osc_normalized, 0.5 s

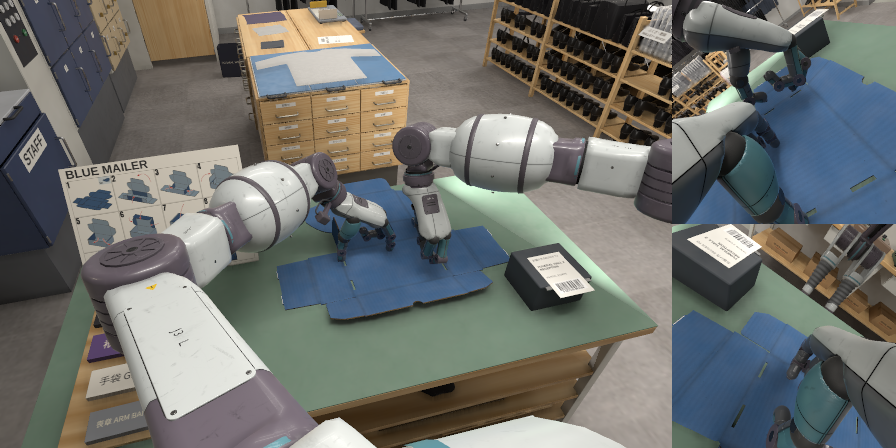R 753 -82 868, 26 1 -97, -97 -1 -26, 26, tips 24 26 133, 25 90 135, 9 54 93. L 801 46 841, 0 1 -100, -1 100 1, 69, tips 22 2 154, 19 -119 154, 9 -55 91. Base. Camera 89 253 1535, 76 -14 -64, -21 -98 -3

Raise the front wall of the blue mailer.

[-0.627, 0.165, 0.073, -0.002, -0.042, 0.026, 0.55, 0.000, 0.000, 0.000, 0.000, 0.000, 0.000, 0.000, 0.000, 0.000, 0.000, 0.000, 0.000, 0.000, 0.000, 0.000, -0.12, 0.000, 0.000, 0.000, 0.000, 0.000, 0.000, 0.000, 0.000, 0.000, 0.000, 0.000, 0.000]
